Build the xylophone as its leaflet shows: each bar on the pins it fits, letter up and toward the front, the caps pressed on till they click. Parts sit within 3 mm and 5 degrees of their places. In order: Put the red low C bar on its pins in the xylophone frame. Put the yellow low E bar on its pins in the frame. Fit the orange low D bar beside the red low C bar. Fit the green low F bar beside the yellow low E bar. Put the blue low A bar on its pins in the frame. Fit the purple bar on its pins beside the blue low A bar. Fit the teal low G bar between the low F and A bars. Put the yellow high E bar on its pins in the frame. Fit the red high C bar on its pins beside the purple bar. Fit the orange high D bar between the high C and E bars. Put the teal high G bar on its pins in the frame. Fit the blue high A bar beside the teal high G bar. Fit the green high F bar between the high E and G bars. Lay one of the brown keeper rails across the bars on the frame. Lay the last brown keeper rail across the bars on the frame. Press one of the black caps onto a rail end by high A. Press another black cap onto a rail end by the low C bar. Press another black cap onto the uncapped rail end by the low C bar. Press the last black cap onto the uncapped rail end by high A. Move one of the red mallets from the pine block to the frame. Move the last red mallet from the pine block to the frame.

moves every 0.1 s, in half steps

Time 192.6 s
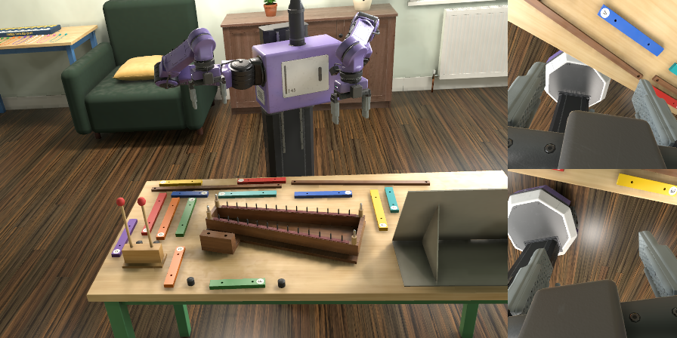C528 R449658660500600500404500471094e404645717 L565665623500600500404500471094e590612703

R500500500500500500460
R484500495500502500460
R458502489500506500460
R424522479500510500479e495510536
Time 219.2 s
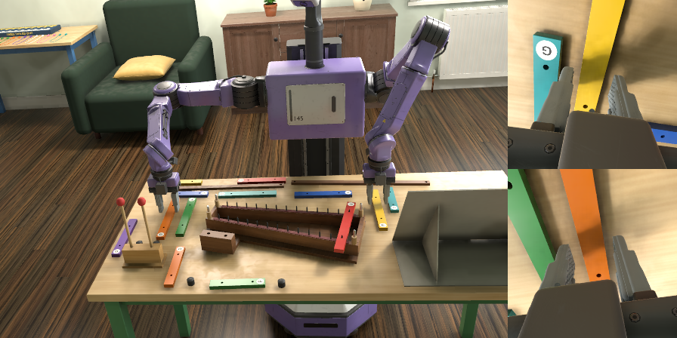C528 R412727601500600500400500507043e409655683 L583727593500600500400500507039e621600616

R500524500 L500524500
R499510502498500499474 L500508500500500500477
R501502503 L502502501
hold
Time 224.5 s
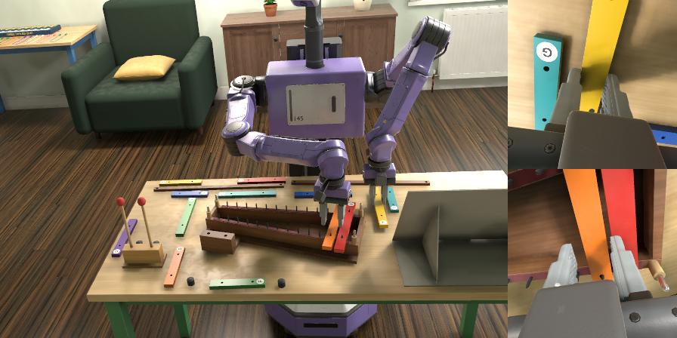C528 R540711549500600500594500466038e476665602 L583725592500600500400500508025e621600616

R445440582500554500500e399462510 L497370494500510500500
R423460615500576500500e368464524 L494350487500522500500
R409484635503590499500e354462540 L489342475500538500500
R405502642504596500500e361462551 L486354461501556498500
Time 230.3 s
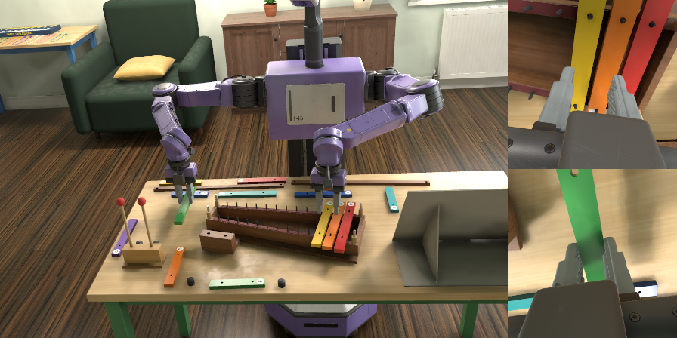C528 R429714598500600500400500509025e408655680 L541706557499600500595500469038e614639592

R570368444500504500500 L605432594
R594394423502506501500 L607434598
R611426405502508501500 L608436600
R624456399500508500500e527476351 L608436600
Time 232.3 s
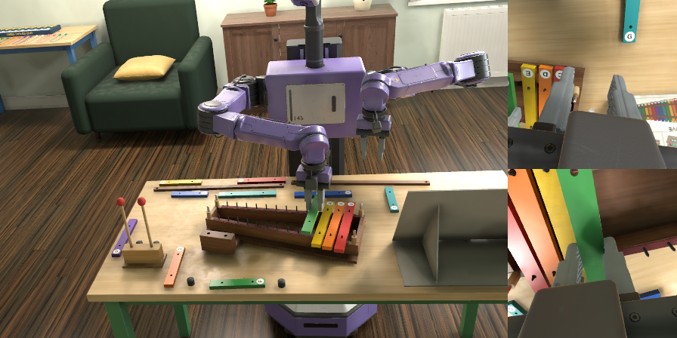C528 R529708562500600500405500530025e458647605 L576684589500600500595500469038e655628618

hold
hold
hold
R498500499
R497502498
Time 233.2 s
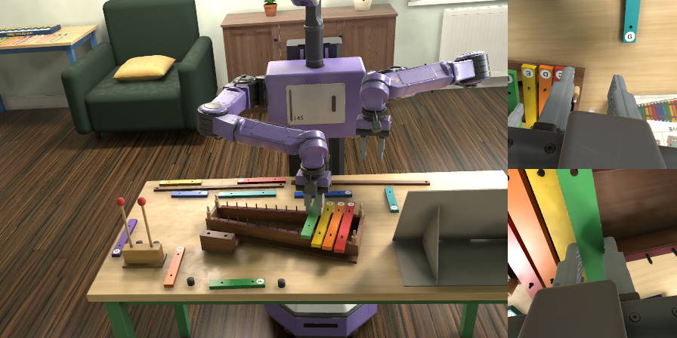C528 R529712561500600500405500531025e457649605 L576684589500600500595500469038e655628618

R500524500
hold
hold
hold
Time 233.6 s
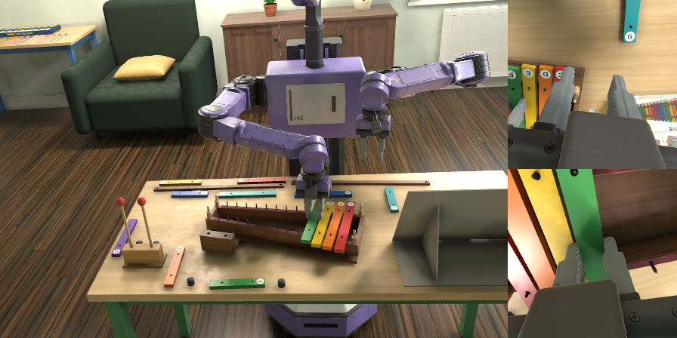C528 R529715561501600500405500531025e457651604 L576683589500600500595500469038e655628618

hold
R500498500500500500513
hold
hold
hold
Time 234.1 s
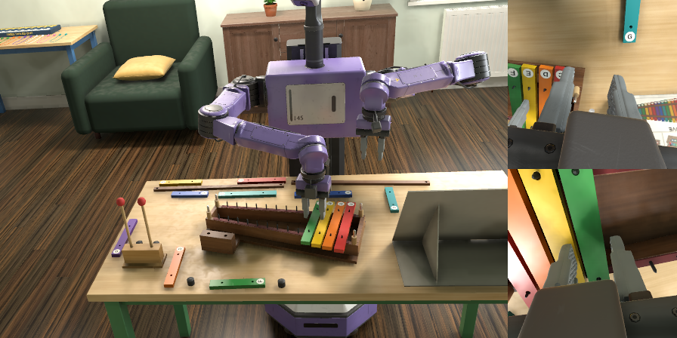C528 R529715561501600500405500531038e457650604 L576683589500600500595500469038e655628618

R496482502e497498501
R491450504e487480506
R467422513498498499505e462464517
R430408524e432456532
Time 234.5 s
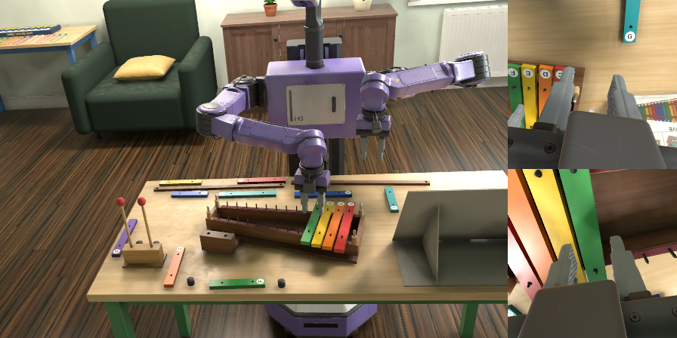C528 R528709562501600500405501531038e455648605 L577684589500600500595500469038e655628618

R392420538500496500500e399460554 L491508507500488500505
R362446549500494500500e381476572 L477526519501464498500
R348474554502492501500e375496587 L461544531501440498500
R341496558502492501500e376510601 L449558540501420498500
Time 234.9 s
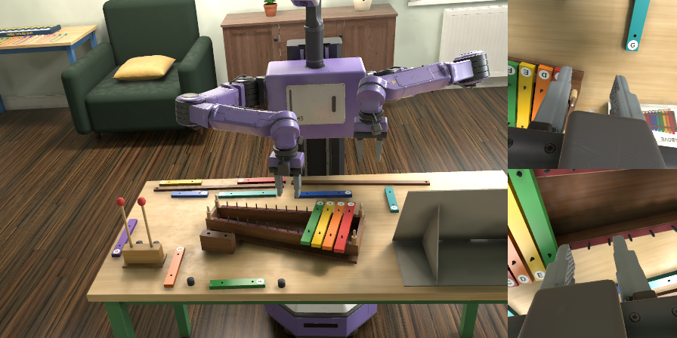C528 R508698569501600499404502528043e437643616 L574687592500600501599500485043e653627617

R338508556501492503500e388520608 L443564546498410499500
R339512554501492503500e399522617 L441568549498404499500
R337514548502492501500e412528622 L440570551498402499500
R334514542502492501500e426524626 L441570549500402500500
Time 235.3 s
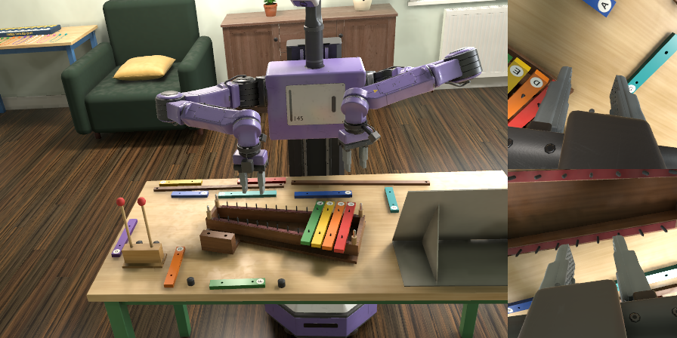C528 R482699578501600499403501523043e419647635 L564698599501600500593499537043e644622611

R332514534502492501500e440526622 L441570549499404502500
R332516526502492501500 L439570548499404502500
R330514516501492503500 L439568548499404502500e395470466
R330516509501494503500 L439570548499402502500e386476468
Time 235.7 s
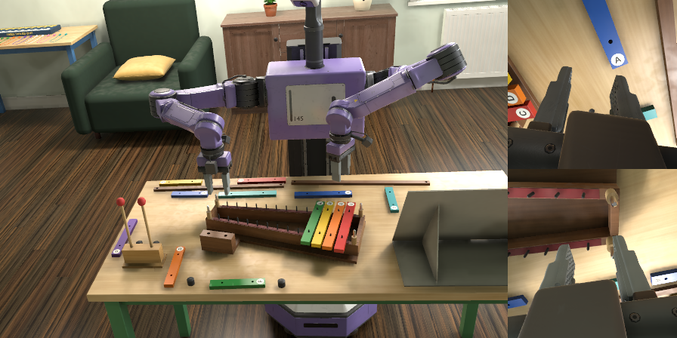C528 R454701582501600499402501519043e410651655 L554710607501600500559499580043e628617605

R329514499501494503500 L443564546499408502500e389482476
R330514493502492501500 L451558541500418500500e395486485
R330514486502492501500 L463542532500438500500e419492492
R331514480501492503500 L478524517e454496496
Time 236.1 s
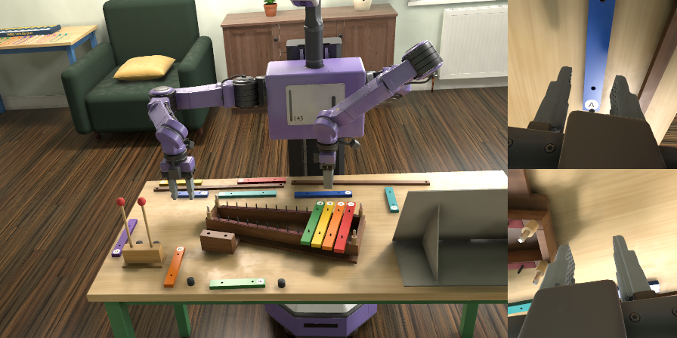C528 R426704582501600500401501514043e409652664 L546720614501600500515500599043e611614602

R332516474499494502500
R333520472499494502500 L497502501501496503500
R339534470499494502500
R344554473498492503500
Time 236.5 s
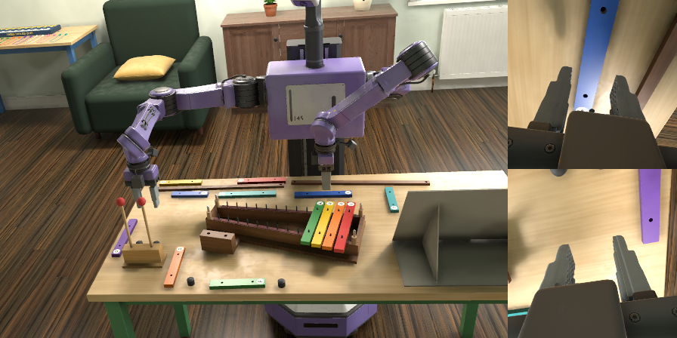C528 R399707577502600500401502511043e409653661 L544721615500600500508500600043e609614602

R370570477
R407580485498496503500
R448568490
R477542496
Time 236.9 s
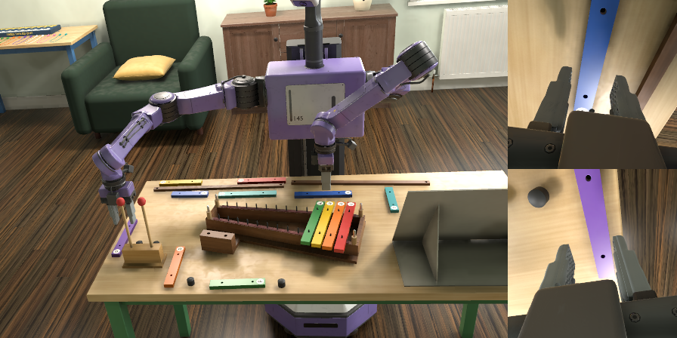C528 R381719574501600500400501508043e411654652 L544721615500600500508500600043e609614601

L502500501
hold
hold
R500502500
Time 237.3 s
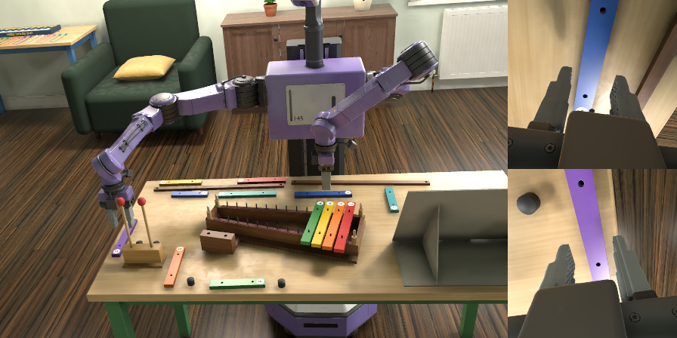C528 R380721574500600499400500508043e411655652 L544721615500600500508500600043e609614601

R500504500 L500504500
R500518500502498501500e503512495 L501518498
R501534498 L501534498
R501546498 L501546498
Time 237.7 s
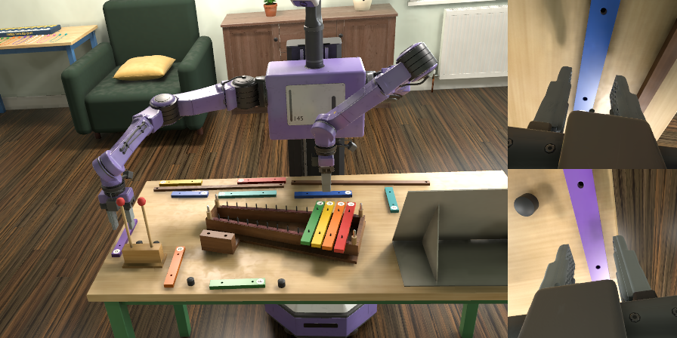C528 R380723574500600500400500507043e411656651 L545723615500600500508500600043e608615601

R499546497 L499546497
R500532500 L501532498
R500516500500500500474 L502516501497500501474
hold
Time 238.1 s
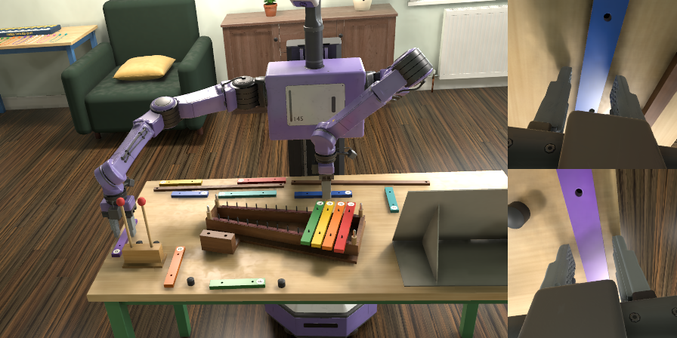C528 R380729574500600500400500507028e412658650 L544729615500600500508500600041e604618599

hold
L500500500500500500500
L498494499
L493464496500498500500
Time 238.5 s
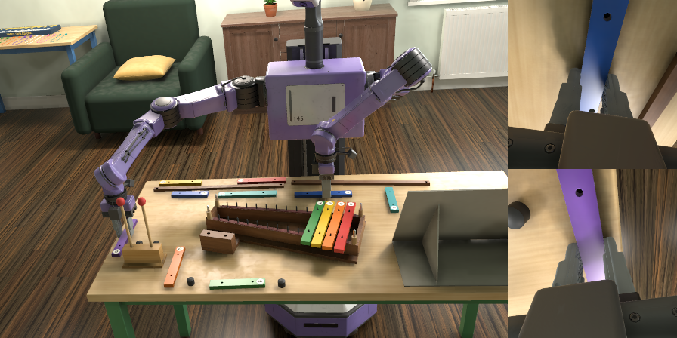C528 R380729574500600500400500507025e412658650 L544729615500600500508500600025e604618599

L482432492500490500490e521468519
L450406478500470500500e502458524
L416400462500448500500e471460525
L384412446500430500500e431468522
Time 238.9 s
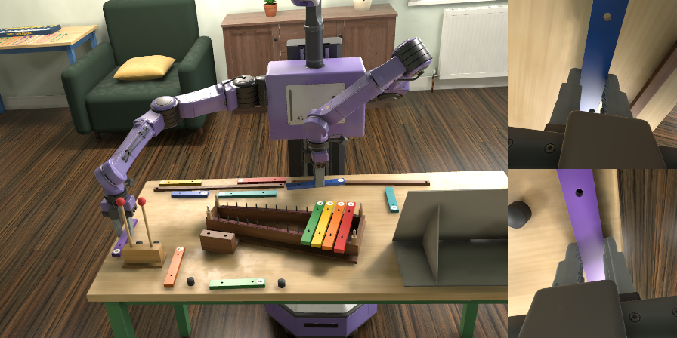C528 R381729574500600500400500507025e412658650 L536715611501600499489501599025e605612603

L368426432500418500500e411480522
L376436411501410503500
L397442391501404503500
L432444370499402502500
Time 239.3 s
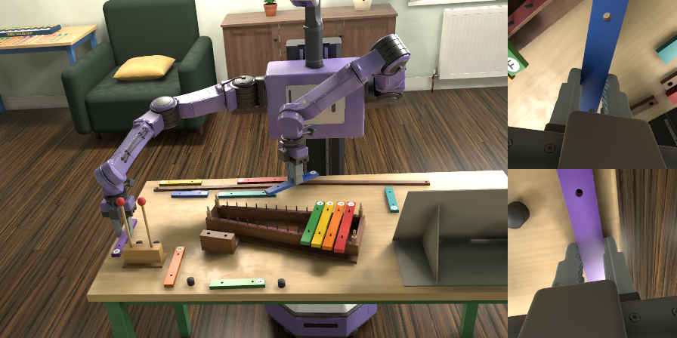C528 R380729574500600500400500507025e412658650 L516704596501600500441500581025e590609606

L461450352499404502500e460510502
L485476343497408501500e467526490
L500508349497416501500e469544477
L506548387497438501500
